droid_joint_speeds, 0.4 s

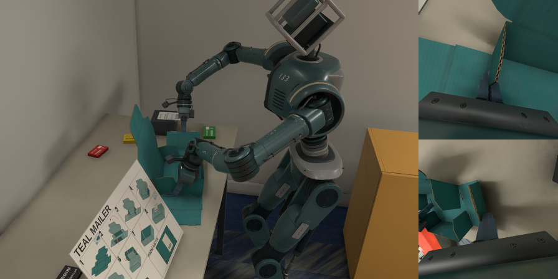R joints 76 59 -98 96 104 -54 30, 454 -229 66, 3 45 -89, -4 -89 -45, 0. L joints 70 33 -101 100 44 -66 80, 492 116 18, 41 -1 -91, -1 -100 0, 2. Torso joints 425. Base. Camera 499 1432 986, -8 -87 -49, -100 8 3

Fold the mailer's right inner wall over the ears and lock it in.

[0.02, -0.32, -0.21, -0.04, -0.55, -0.03, 0.56, 1.00, 0.00, 0.00, 0.00, 0.00, 0.00, 0.00, 0.00, 1.00, 0.000, 0.000, 0.000, 0.000]
